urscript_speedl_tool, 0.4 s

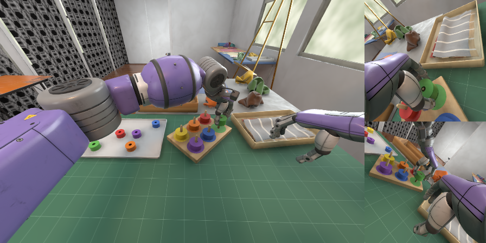R 274 241 214, -7 98 16, -36 -18 92, 60, tips 15 9 125, 21 84 125, 4 84 125, -13 85 122. L 159 290 401, 0 100 0, -72 0 -69, 40, tips 15 -18 124, 24 -72 125, 6 -74 125, -10 -43 56. Base. Head 0 37. Camera 363, 0 60 80, 100 0 0

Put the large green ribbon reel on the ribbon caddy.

speedl(in_tool([0.000, 0.000, 0.000, 0.00, 0.00, 0.00]), a=5) # right
rq_move(96) # right
set_thumb([0.000, 0.000, 0.000]) # right
set_index([0.000, 0.000, 0.000]) # right
set_middle([0.000, 0.000, 0.000]) # right
set_ring([0.000, 0.000, 0.000]) # right
speedl(in_tool([0.000, 0.000, 0.024, 0.00, 0.00, 0.00]), a=5) # left
rq_move(187) # left
set_thumb([0.000, 0.000, 0.000]) # left
set_index([0.000, 0.000, 0.000]) # left
set_middle([0.000, 0.000, 0.000]) # left
set_ring([0.000, 0.000, 0.000]) # left
set_base([0.000, 0.000, 0.000])
set_head([0.00, 0.00])
